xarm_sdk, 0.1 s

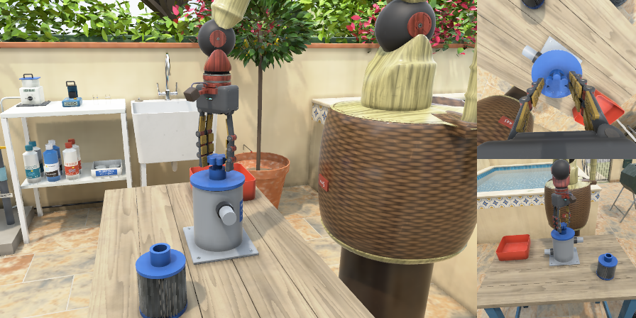R 469 -9 1022, 0 0 -100, 70 -72 0, 57. Camera 549 844 1291, -14 -94 -30, -99 15 0
arm.set_servo_cartesian([468.6, -9.3, 1021.6, 179.9, 0.0, 44.3])
arm.set_gripper_position(367)

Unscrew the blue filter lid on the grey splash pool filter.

arm.set_servo_cartesian([468.8, -9.2, 1021.5, 179.9, 0.0, 44.3])
arm.set_gripper_position(222)
